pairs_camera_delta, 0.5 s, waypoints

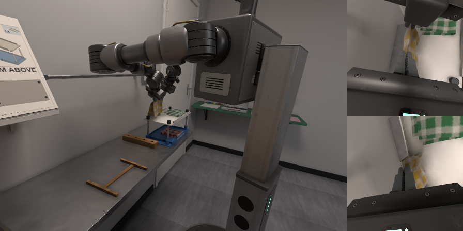R -83 -125 1169, -40 72 57, 76 61 -23, 4. L -118 -106 1091, -9 43 90, 76 61 -21, 4. Base. Camera 487, 7 -96 -28

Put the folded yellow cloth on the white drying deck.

R: position x=+0 y=+13 z=+4 rotation rx=+0.5 ry=-0.4 rz=+1.3 grip=+1 | L: position x=-1 y=+13 z=+4 rotation rx=+0.4 ry=-0.3 rz=+1.2 grip=+1 | base forward=+0 left=+0 turn_left=+0.0
